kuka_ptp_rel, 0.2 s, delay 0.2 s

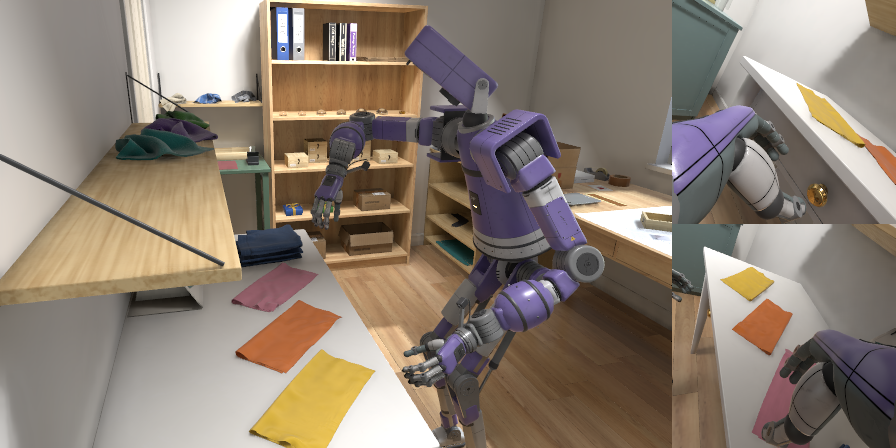R joints 113 51 -98 116 72 -48 23, 479 -80 983, 0 0 -100, 66 75 0, 58, tips 15 10 124, 21 83 125, 4 83 125, -13 84 122. L joints -9 24 2 97 89 18 17, 391 348 762, 85 -37 -37, -40 -92 0, 55, tips 15 -11 124, 21 -81 125, 4 -82 125, -13 -82 121. Torso joints 455. Base. Camera 827 1241 1460, -25 -91 -33, -97 26 2

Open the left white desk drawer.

R: PTP_REL {A1 -0.08, A2 0.03, A3 -0.04, A4 -0.04, A5 0.00, A6 0.08, A7 -0.07}
L: PTP_REL {A1 3.41, A2 -3.03, A3 -1.31, A4 -2.98, A5 -0.61, A6 2.75, A7 -0.88}
